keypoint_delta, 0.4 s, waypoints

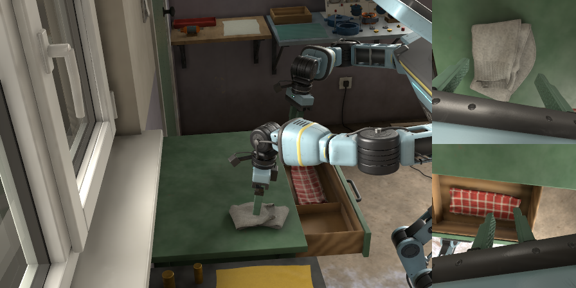R 230 845 1635, -16 98 -6, -37 0 93, 31. L 72 883 1249, -14 99 3, 11 -1 99, 110. Base. Camera 1058, -3 49 87, 100 6 0

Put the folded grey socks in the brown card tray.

R500500500 L502554494504497505500502505
